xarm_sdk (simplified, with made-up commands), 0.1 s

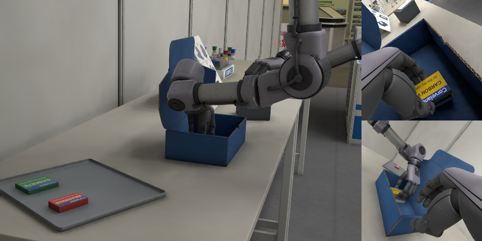R 229 -190 972, 20 46 -87, 36 79 50, 31, tips 15 24 125, 23 70 126, 5 69 126, -13 69 122, -33 71 110. L 292 44 862, -8 -3 -100, -22 98 -1, 40, tips 15 -17 124, 23 -71 125, 5 -71 125, -13 -71 122, -32 -66 109. Base. Camera -268 1232 1242, 46 -85 -24, -88 -48 3
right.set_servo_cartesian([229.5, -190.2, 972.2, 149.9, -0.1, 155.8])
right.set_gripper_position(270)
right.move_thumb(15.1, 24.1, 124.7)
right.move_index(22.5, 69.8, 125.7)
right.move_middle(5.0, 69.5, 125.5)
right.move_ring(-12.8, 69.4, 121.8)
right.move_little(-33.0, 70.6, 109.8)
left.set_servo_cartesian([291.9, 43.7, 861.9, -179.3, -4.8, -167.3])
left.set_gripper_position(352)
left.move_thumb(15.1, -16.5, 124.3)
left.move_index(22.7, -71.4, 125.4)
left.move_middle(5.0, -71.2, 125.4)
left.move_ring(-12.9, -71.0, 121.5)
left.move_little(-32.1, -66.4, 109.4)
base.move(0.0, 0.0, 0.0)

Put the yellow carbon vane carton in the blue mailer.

right.set_servo_cartesian([229.3, -190.4, 972.1, 149.9, -0.2, 155.8])
right.set_gripper_position(272)
right.move_thumb(15.1, 24.0, 124.7)
right.move_index(22.5, 70.1, 125.7)
right.move_middle(5.0, 68.9, 125.6)
right.move_ring(-13.1, 69.5, 121.9)
right.move_little(-33.2, 70.4, 109.8)
left.set_servo_cartesian([292.4, 44.5, 853.6, -179.2, -4.4, -167.2])
left.set_gripper_position(220)
left.move_thumb(16.2, -37.2, 120.1)
left.move_index(21.7, -60.8, 123.1)
left.move_middle(5.0, -64.0, 123.3)
left.move_ring(-12.9, -68.0, 120.8)
left.move_little(-32.3, -66.3, 109.4)
base.move(0.0, -0.1, 0.0)
